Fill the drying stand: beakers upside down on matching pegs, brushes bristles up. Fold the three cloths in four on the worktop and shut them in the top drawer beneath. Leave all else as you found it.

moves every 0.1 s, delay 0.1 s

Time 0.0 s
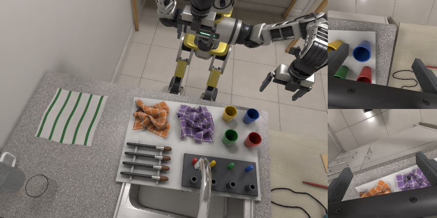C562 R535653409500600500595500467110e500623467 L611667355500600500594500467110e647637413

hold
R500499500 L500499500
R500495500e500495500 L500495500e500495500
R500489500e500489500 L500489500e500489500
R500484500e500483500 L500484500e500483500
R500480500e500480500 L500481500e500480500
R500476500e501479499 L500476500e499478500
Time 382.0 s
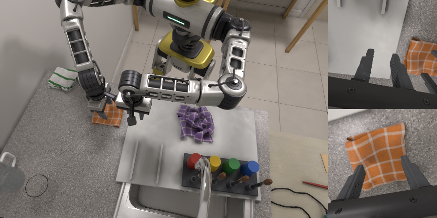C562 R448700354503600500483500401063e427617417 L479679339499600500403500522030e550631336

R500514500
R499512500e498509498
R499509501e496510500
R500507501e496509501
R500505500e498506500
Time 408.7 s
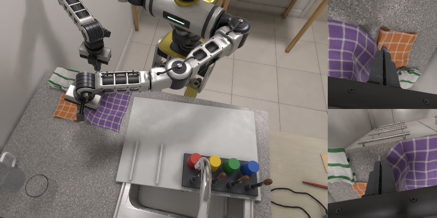C562 R433687399483598504596517479002e405627459 L423687351462592509410461520002e515641359

hold
hold
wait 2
L500501499
R500503500 L500502499
R501504499500500501500 L500504499500500501500
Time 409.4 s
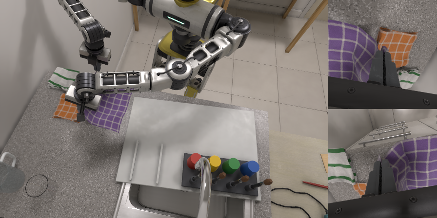C562 R433687399483598504596518478002e405627458 L423688351462592509410461520002e515642359

R501505499501500502500e501498494 L501506498500500502500
R503505499501500502500e501496493 L502507497e506502492
R504504498501500502500 L504507497501499501500e506501492
R507501497501500502500 L507504497501500501500
R510500496501500503500 L510502495500500501500
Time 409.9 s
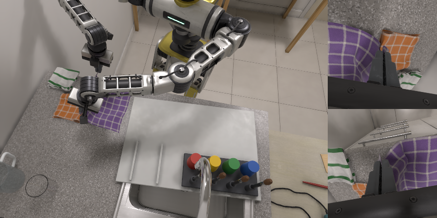C562 R435689398479598505595521479002e406626455 L424691350459591509411458520002e518643355

R513497495501500503500 L512498494
R515496495501500503500 L514497494
R516496495501500503500 L515497494
R516497495502500503500 L515498494
R516499495502500503500 L514499494
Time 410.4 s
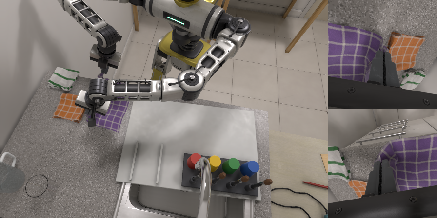C562 R443687396473596506594527479002e409623445 L432691348459591509412458520002e526643348

R515502495501500503500 L514501494
R515505495501500503500 L514503494
R515506495501500504500 L513504494
R515507495502500504500 L513505494
R516508495502500504500e511497476 L513506495
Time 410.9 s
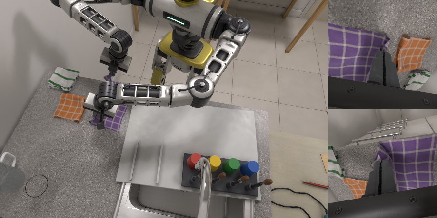C562 R451689393467594507592534480002e414622433 L439692345459591509412458520002e533645343

R515508495501500503500 L513506495
R514508495501500503500 L512506495
R513510496501500503500 L511507496e512499493
R512512496501500502500 L510508496e510500494
R511512496501500502500 L509507496
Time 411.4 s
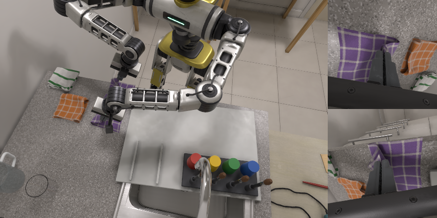C562 R459694391461592508590539480002e420624423 L445696343459591509412458520002e539646340

R511511497 L509508496
R511511497501500501500 L509508497
R510511497501500501500 L508508497
R508511497500500501500 L507508497
R507511498 L506508498
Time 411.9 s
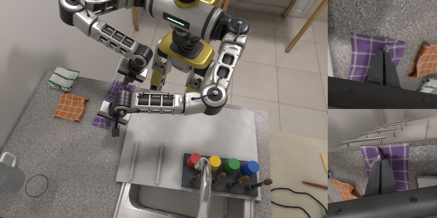C562 R464699389459591509589542481002e425627416 L449700342459591509412458520002e544648338

R506510499 L504507499
R505510499 L503507498
R504509499 L503506498
R503507500 L503505499
R503505500 L502504500
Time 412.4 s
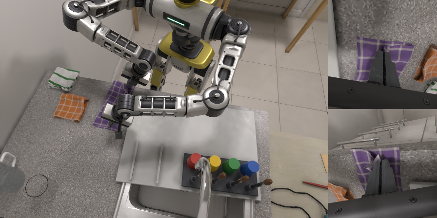C562 R466704389459591509589542481002e427629413 L451704342459591509411458520002e545650338

R502504500
L500501499
hold
hold
hold
R500500501501500500510 L500500500500500500510
